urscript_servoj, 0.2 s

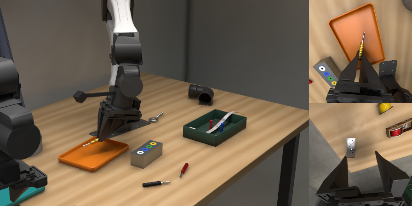R joints 0 26 71 84 89 2, 399 -297 127, -2 2 -100, 5 100 2, 75. L joints 35 -25 142 60 78 108, 164 136 54, -8 -19 -98, -96 29 2, 9. Camera 1163 -657 607, -67 67 -34, 70 71 2
servoj([-0.0065, 0.4595, 1.2359, 1.4664, 1.5499, 0.0397]) # right
rq_move(0) # right
servoj([0.6066, -0.4278, 2.4780, 1.0497, 1.3691, 1.8861]) # left
rq_move(225) # left

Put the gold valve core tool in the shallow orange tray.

servoj([0.5237, -0.4788, 2.6263, 0.9060, 1.2332, 1.8953]) # left
rq_move(255) # left
